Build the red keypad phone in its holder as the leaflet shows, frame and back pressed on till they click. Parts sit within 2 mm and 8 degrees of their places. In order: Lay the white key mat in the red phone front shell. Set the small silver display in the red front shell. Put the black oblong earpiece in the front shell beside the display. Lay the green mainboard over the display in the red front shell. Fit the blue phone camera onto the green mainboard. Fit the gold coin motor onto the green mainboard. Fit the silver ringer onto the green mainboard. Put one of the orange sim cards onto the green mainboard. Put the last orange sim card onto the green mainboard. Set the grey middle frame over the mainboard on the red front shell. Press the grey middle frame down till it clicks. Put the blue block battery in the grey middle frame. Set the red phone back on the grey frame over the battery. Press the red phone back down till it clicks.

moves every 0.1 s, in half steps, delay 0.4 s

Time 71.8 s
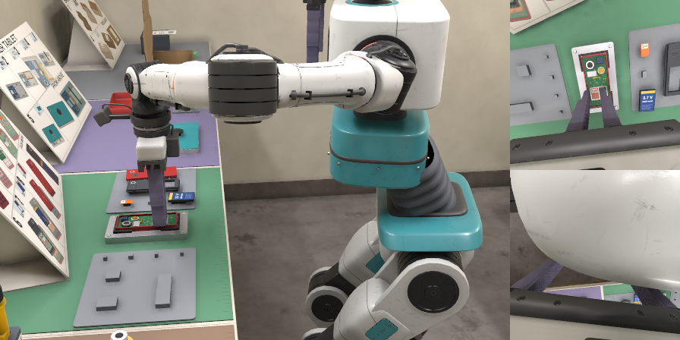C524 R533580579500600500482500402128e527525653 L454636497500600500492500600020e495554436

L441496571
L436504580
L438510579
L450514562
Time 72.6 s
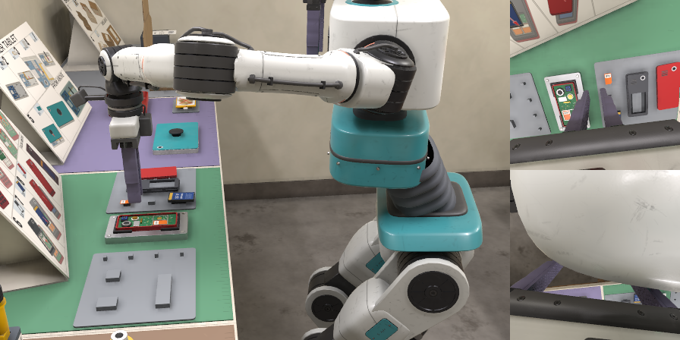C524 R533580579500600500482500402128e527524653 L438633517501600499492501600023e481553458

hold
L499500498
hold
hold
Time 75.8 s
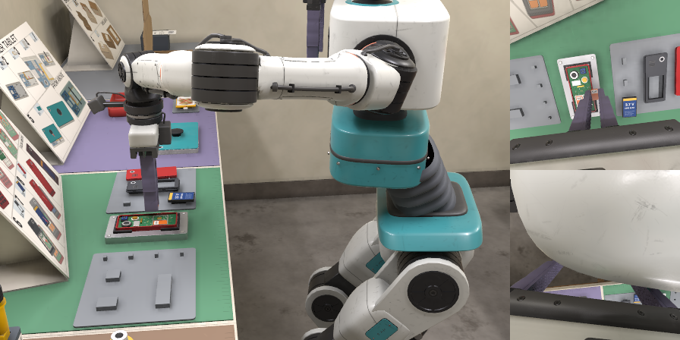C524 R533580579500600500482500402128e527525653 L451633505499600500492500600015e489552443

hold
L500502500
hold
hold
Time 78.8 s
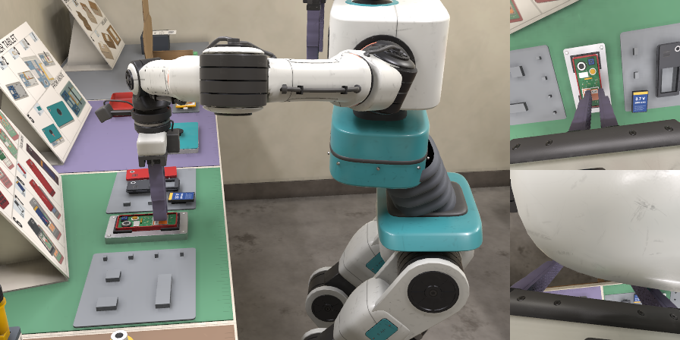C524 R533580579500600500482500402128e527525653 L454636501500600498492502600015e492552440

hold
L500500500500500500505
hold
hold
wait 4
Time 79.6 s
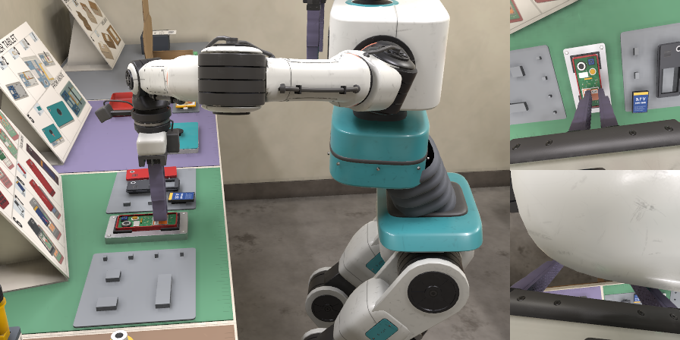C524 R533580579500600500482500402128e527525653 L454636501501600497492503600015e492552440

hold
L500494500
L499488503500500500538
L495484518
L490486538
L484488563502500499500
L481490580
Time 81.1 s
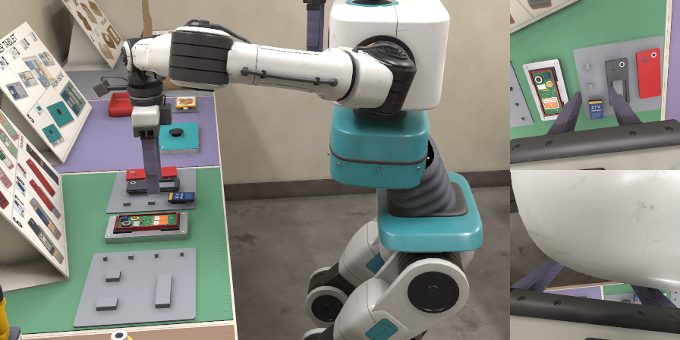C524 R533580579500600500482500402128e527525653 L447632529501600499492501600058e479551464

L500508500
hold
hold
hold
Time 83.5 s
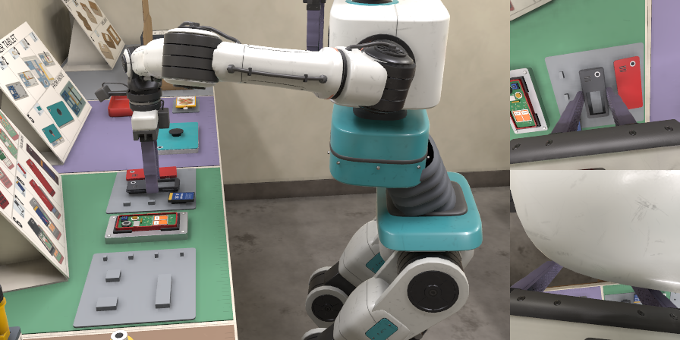C524 R533580579500600500482500402128e527524653 L444638540500600500492500600049e476553474

L509488404
L510492406
L508498407
L507502410
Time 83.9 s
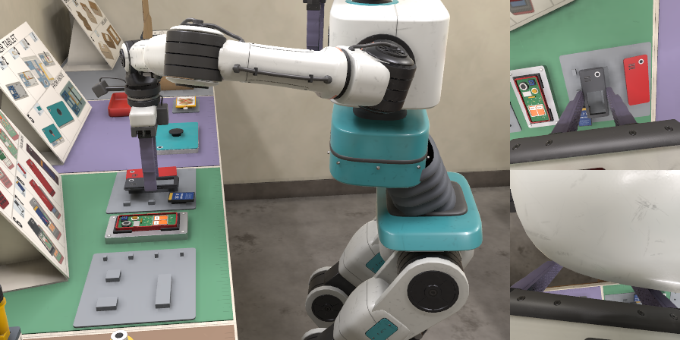C524 R533580579500600500482500402128e527524653 L445634532500600500492500600049e478551466

L506506426e536504449
L504508449e525502468
L502510477e511502486
L501510493
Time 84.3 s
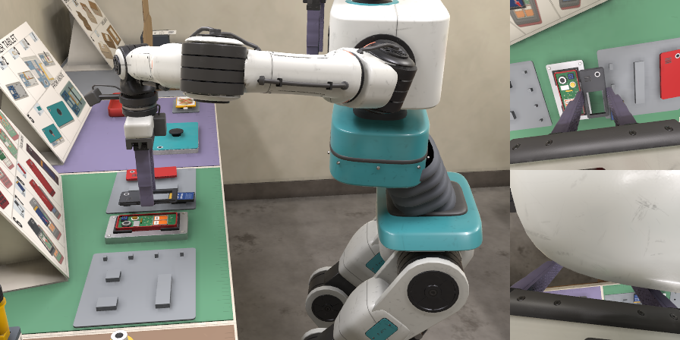C524 R533580579500600500482500402128e527524653 L447632511500600500492500600049e486551448

hold
L500502500
hold
hold
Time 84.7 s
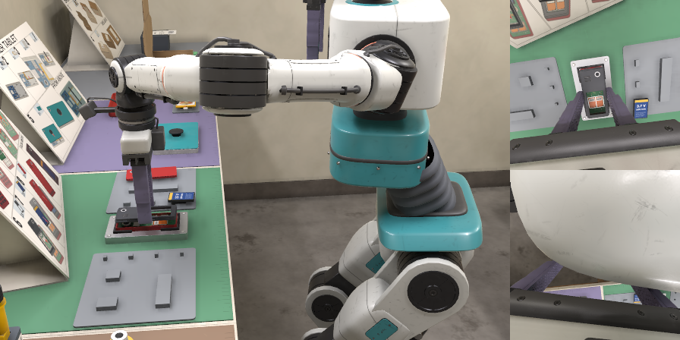C524 R533580579500600500482500402128e527524653 L448633499500600500492500600049e492552440

L500506500
L500510500
L500508500
hold
hold
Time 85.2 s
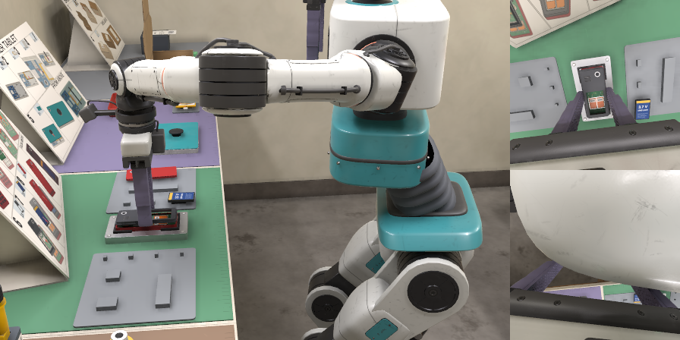C524 R533580579500600500482500402128e527524653 L448634499500600500492500600049e492553440

L500502500500500500506
hold
hold
hold
hold
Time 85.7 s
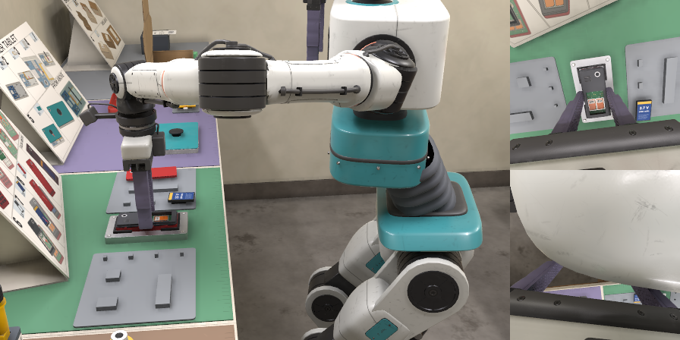C524 R533580579500600500482500402128e527524653 L448636499500600500492500600049e492553440

hold
L500488500
L500480500500500500473
L500484500
hold
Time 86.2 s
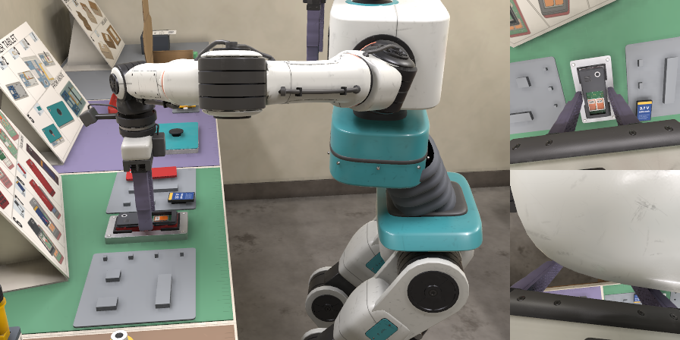C524 R533580579500600500482500402128e527524653 L448636499500600500492500600055e492553440

hold
hold
hold
hold
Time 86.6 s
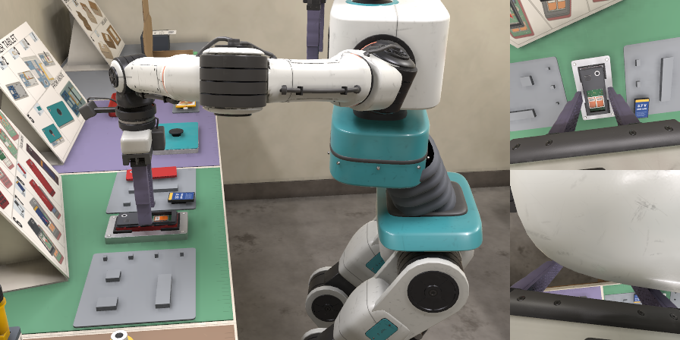C524 R533580579500600500482500402128e527524653 L448633499500600500492500600047e492552440

L500504500
L500506500
L500508500
L500512500
L500514500
L500520500
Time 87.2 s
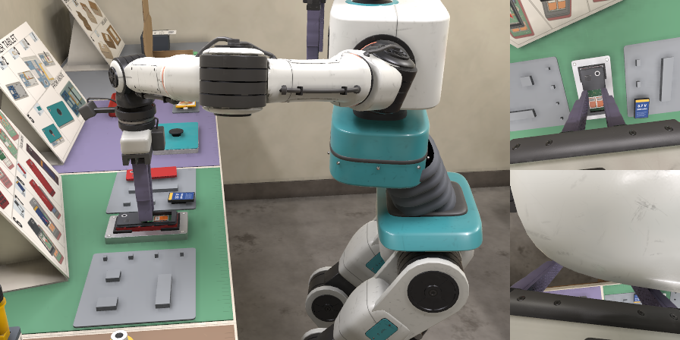C524 R533580579500600500482500402128e527524653 L448633499500600500492500600028e492552440

L500526500
L500532500
hold
R496500500 L502534499
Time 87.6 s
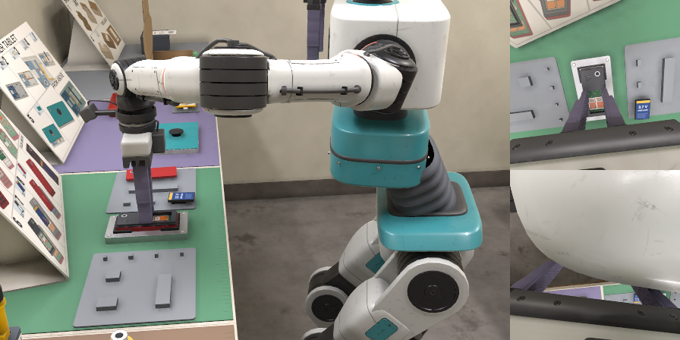C524 R534580579500600500482500402128e527524653 L448634499500600500492500600028e492553440

hold
hold
hold
L500522500
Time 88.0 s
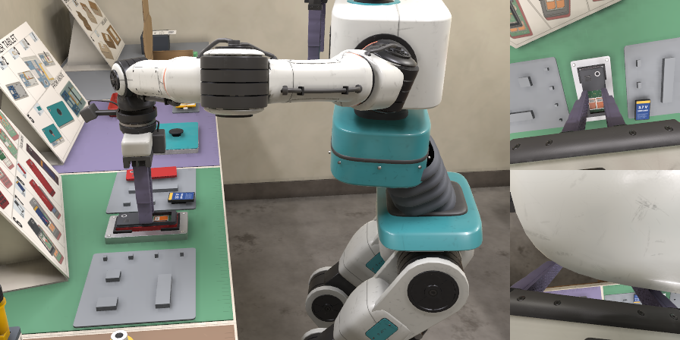C524 R534580579500600500482500402128e527524653 L448634499500600500492500600028e492553440

L500512500
L500500500
L501492502500500500514
L508484516501502502500
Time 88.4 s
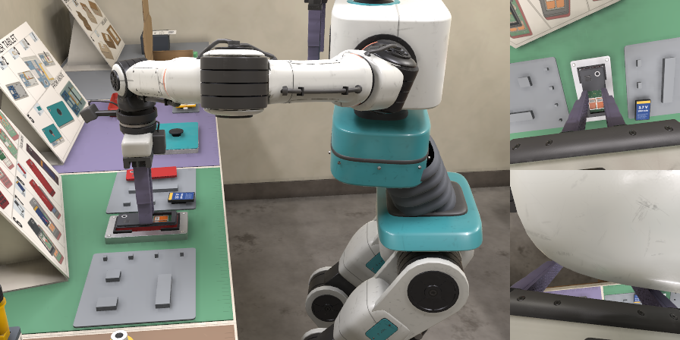C524 R534580580500600500482500402128e527524653 L448635499499600500492500600028e492553440

L517482536
L529488559500504500500
L536494578e473482544
L539502585500504500500e470480552
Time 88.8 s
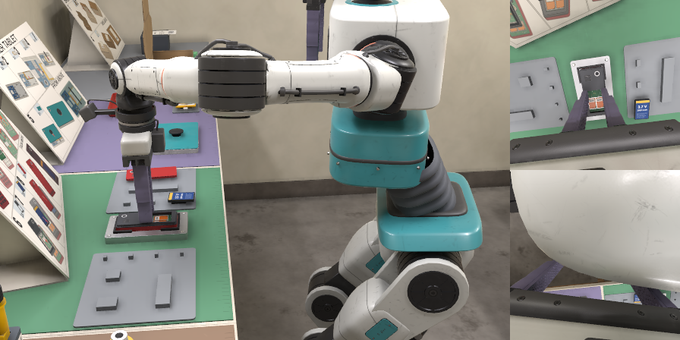C524 R533580579500600500482500402128e527525653 L448634499500600500492500600028e492553440

L539506581500506500500e470490552
L531512565
L520518546502504499500
L511516523
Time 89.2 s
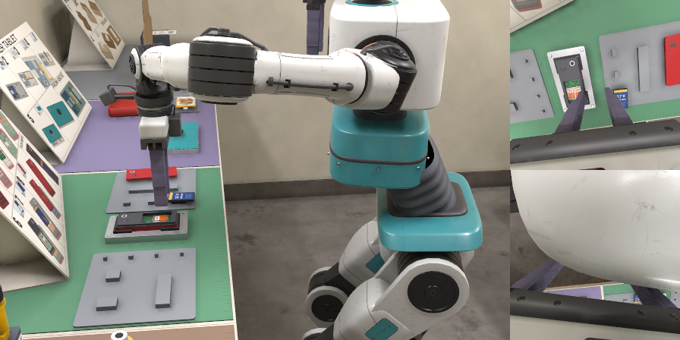C524 R533580579500600500482500402128e527525653 L455631513500600499494500600042e488550446

L503512507
hold
hold
hold
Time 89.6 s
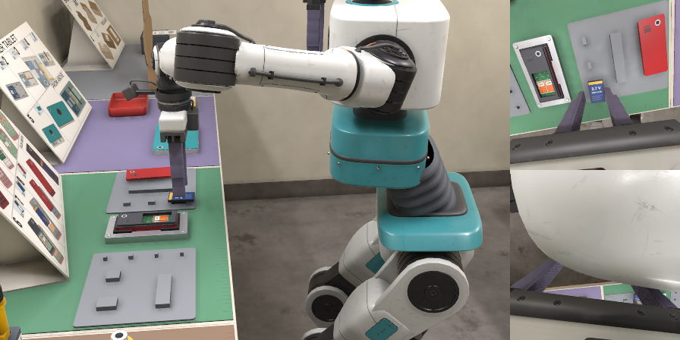C524 R533580579500600500482500402128e527524653 L461634526500600500498500600042e482549456

L500508500500498500500
L498516501
L498516501
L499510498
hold
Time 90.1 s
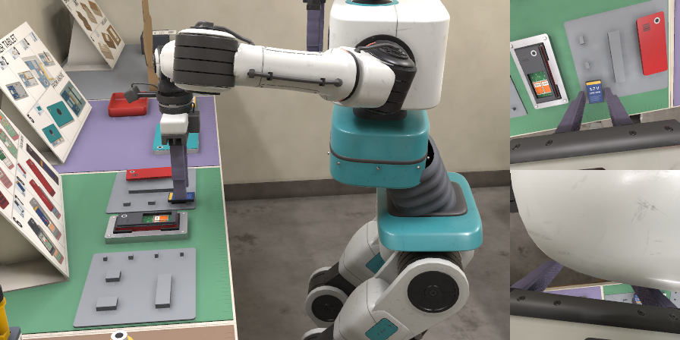C524 R533580579500600500482500402128e527524653 L461635526500600500498500600042e482550456

hold
hold
L500500500500500500489
hold
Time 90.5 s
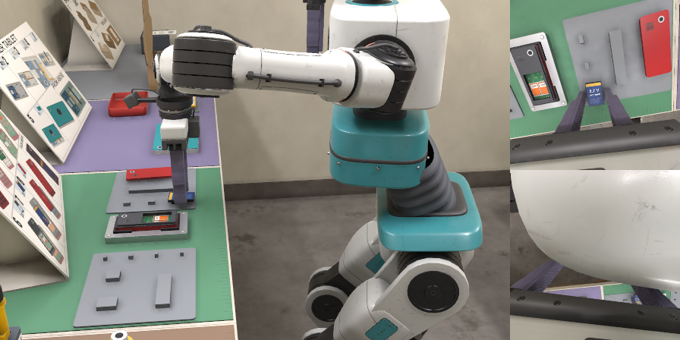C524 R533580579500600500482500402128e527524653 L461638527500600500497500600042e482551457

hold
hold
hold
hold
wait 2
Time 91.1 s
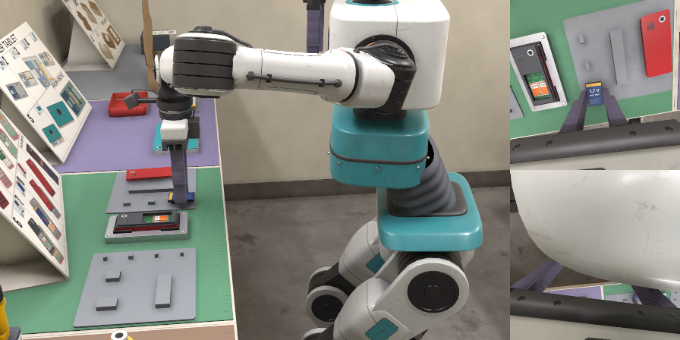C524 R533580579500600500482500402128e527524653 L461638526500600500497500600033e482552457

L501494502
L499486498
L494482483
L489480463500498500500
L483480442500496500500
L477482425500496500500
L475486416499496498500e537500444
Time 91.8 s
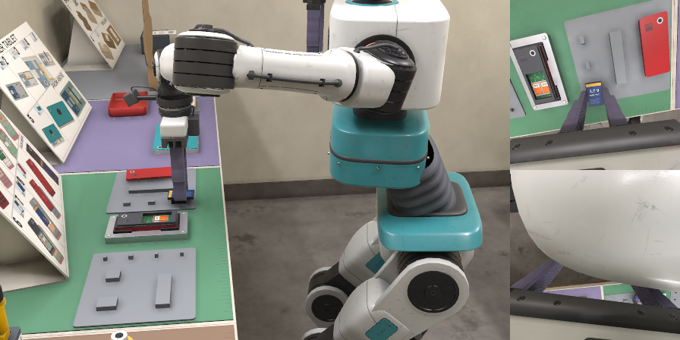C524 R533580580500600500482500402128e527524653 L461636526500600500497500600033e482551456

L476492418499496498500e535504452
L482500435500496500500e530504461
L487506455e519506475
L493510477498498501500
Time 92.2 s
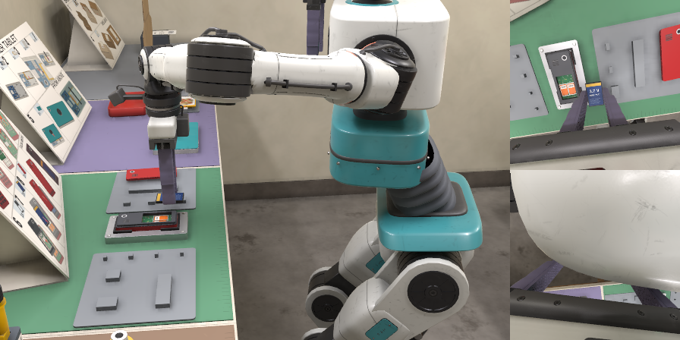C524 R533580579500600500482500402128e527525653 L456632512500600500495500600033e487551447

L497510493
L500506500
hold
hold
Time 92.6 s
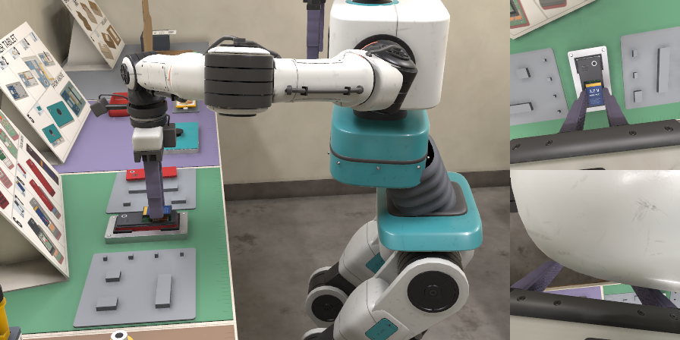C524 R533580579500600500482500402128e527524653 L453632499500600501492499600033e494552438

hold
L499500503
L499500503501500502500
L501506502
L500510500
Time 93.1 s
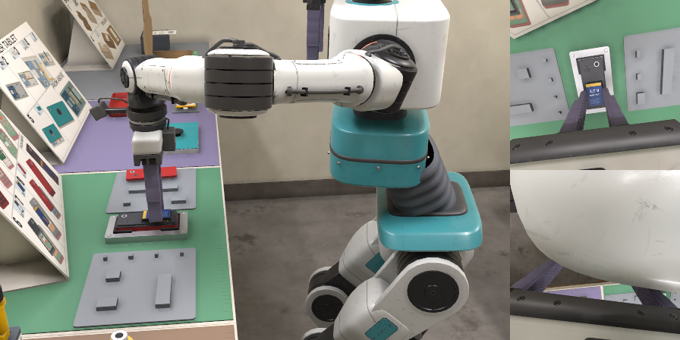C524 R533580579500600500482500402128e527524653 L452633499500600500492500600033e494552438

L500508500
hold
hold
L500504500500500500506
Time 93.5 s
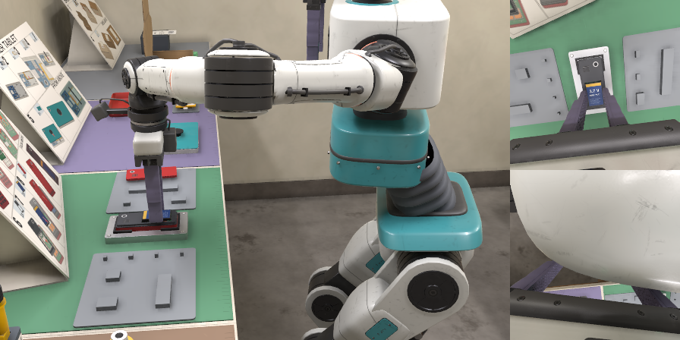C524 R533580579500600500482500402128e527524653 L452634499499600500492500600033e494553437

hold
hold
hold
hold
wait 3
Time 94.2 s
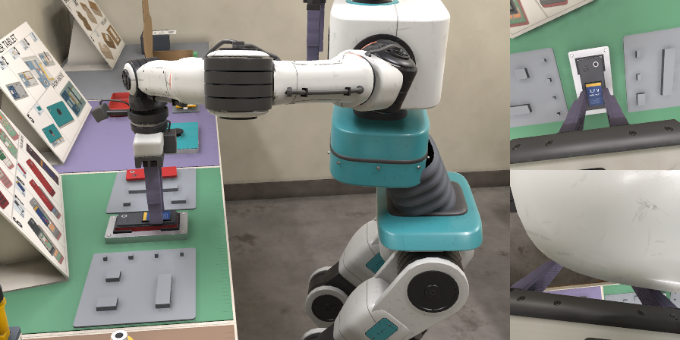C524 R533580579500600500482500402128e527524653 L452635499499600500492500600034e494553438

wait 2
L500496500
L499490503500500500519
L495488522
L490490545
L485492574500498500500
L481494598
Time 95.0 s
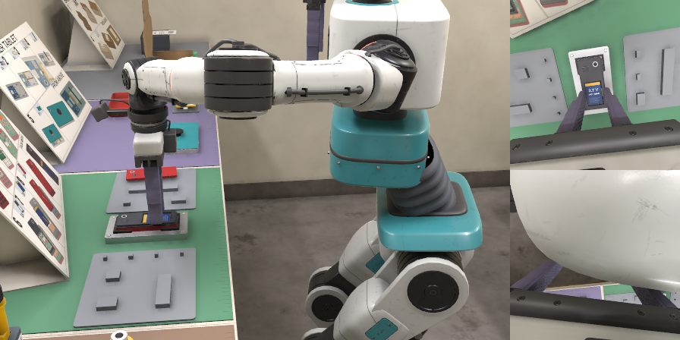C524 R533580579500600500482500402128e527524653 L452634499499600500492500600039e494553438

L479498608500498500500e450488593
L477500609500496500500
L477502609502496499500
L477506609502498499500
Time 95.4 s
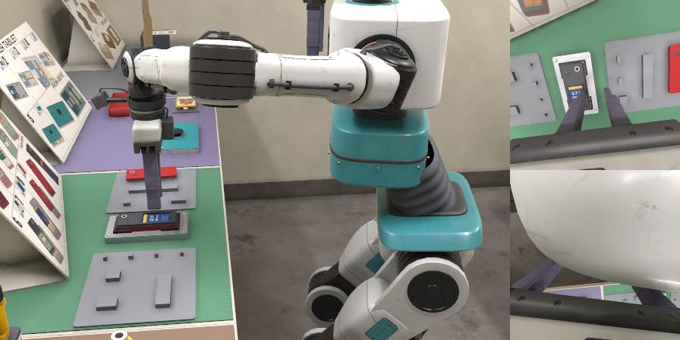C524 R533580579500600500482500402128e527524653 L450632512499600500491500600041e488551445

L476510607500498500500
L479512603500498500500
L483514584
L488514557
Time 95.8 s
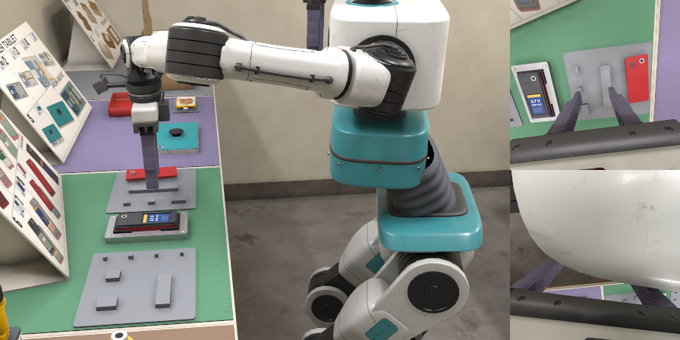C524 R533580579500600500482500402128e527525653 L445632536501600500489500599058e478550467

L493512528
L496510506501498502500
L497506499
hold
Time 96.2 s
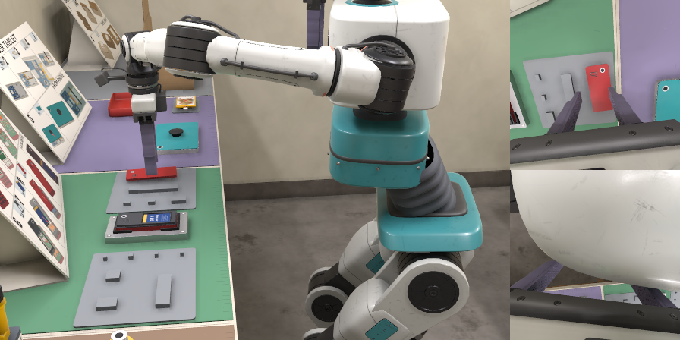C524 R533580580500600500482500402128e527525653 L442634555501600499488501599058e474554490

hold
L500508496
L500514496
L498514496
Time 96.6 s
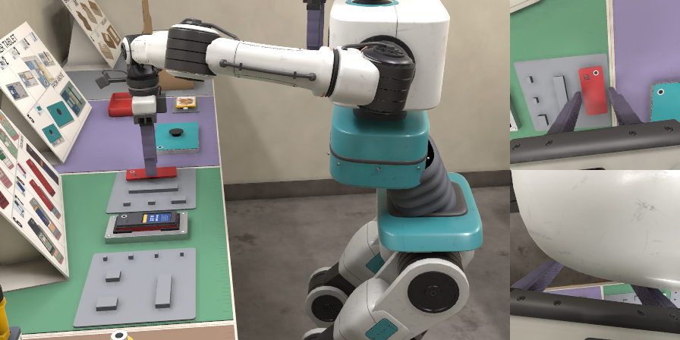C524 R533580579500600500482500402128e527525653 L441637559501600500487501599058e474556494

L499510498
hold
hold
hold
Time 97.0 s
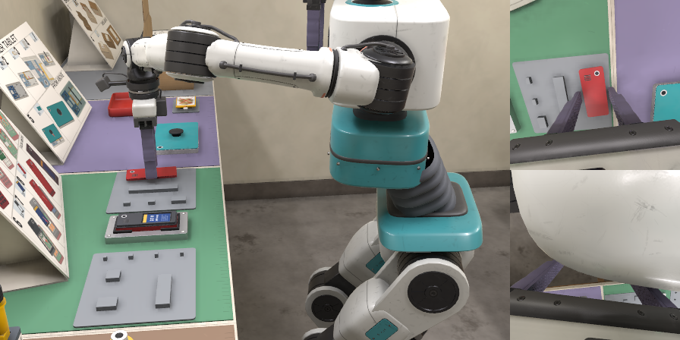C524 R533580579500600500482500402128e527525653 L441638558501600500487501599058e474556493

L500500500500500500489
hold
hold
hold
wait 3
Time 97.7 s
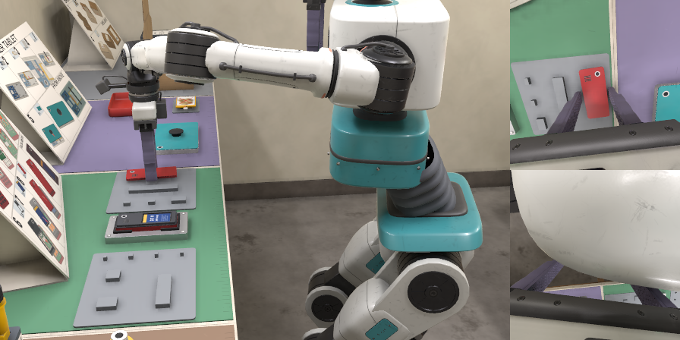C524 R533580579500600500482500402128e527525653 L441639558501600500487500599058e474557493

hold
L500492500
L501484497
L503482479
L507486454
L510484424500502500500
L512482401e514476404
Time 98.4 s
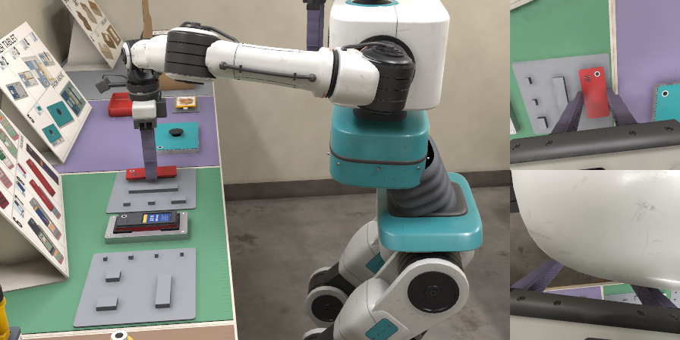C524 R533580579500600500482500402128e527525653 L441638558501600500487500599050e474557493

L514486391500502500500e522478398
L515490393500504500500
L514492391
L514492391499504498500
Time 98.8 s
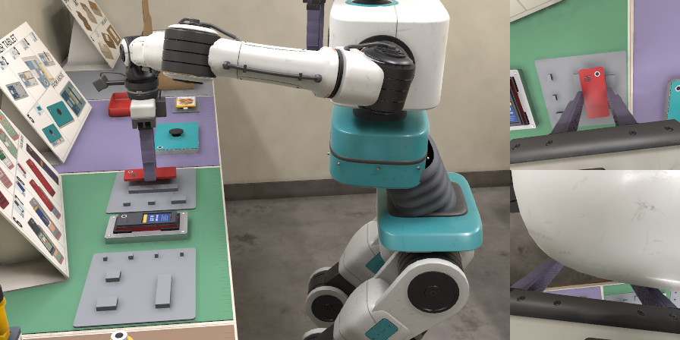C524 R533580580500600500482500402128e527525653 L442635545500600500487500599050e475554482

L514496391
L514500396
L511504417498502501500
L508506443
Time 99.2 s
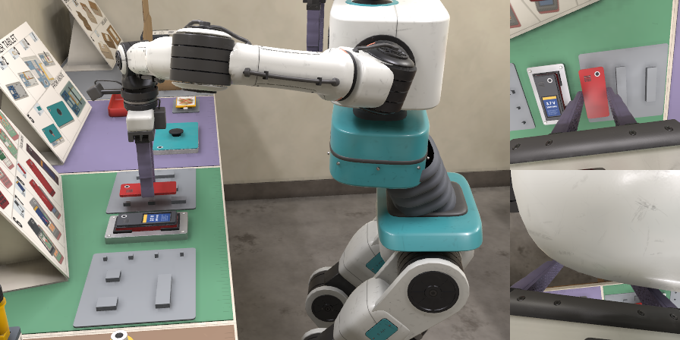C524 R533580579500600500482500402128e527525653 L445632521500600500490500599050e481550459

L504508471
L500510491499500498500
hold
L500502500
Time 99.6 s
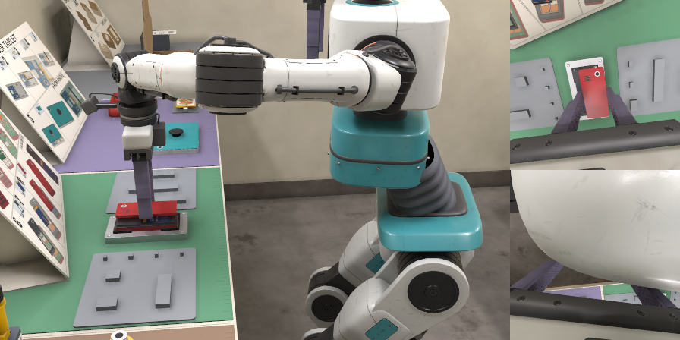C524 R533580579500600500482500402128e527525653 L448632501499600500492500600050e491552441

hold
hold
L500500500498502501500
hold
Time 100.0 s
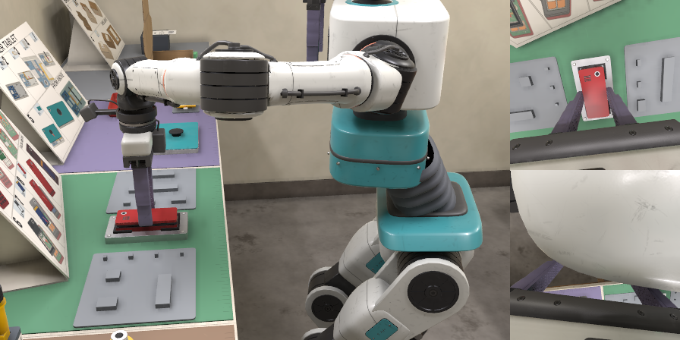C524 R533580579500600500482500402128e527525653 L448634498500600500492500600050e492554439

L500504500e499494503
L500508500
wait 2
L500500500
L500498500
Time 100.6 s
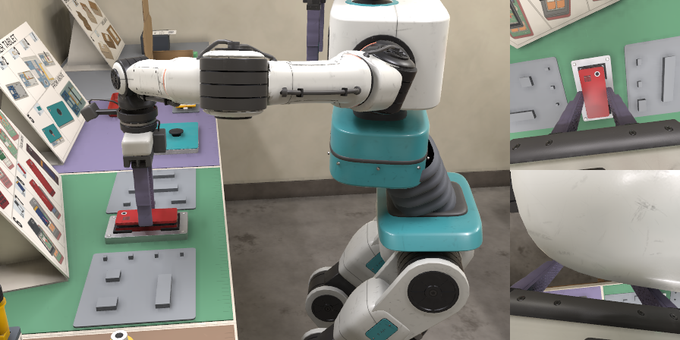C524 R533580579500600500482500402128e527524653 L448634498499600499493501600050e492553439

L501496502
L501498502
L501504502
L500510500
hold
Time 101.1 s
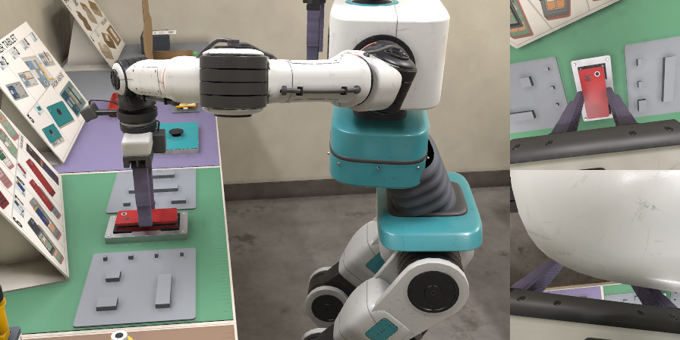C524 R533580579500600500482500402128e527525653 L448634498500600499493501600050e492553440

hold
hold
hold
L500502500500500500506
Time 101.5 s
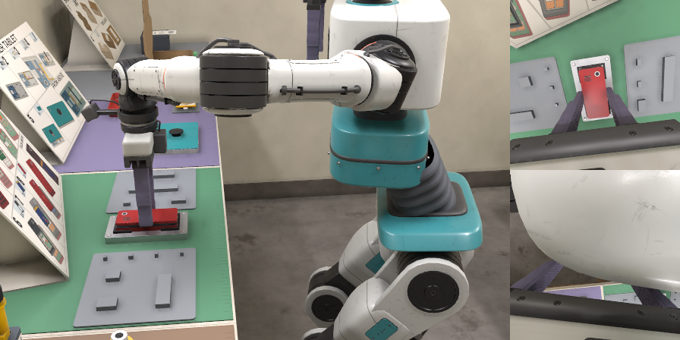C524 R533580579500600500482500402128e527524653 L448635499499600499493501600050e492553440

hold
hold
hold
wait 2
L500490500
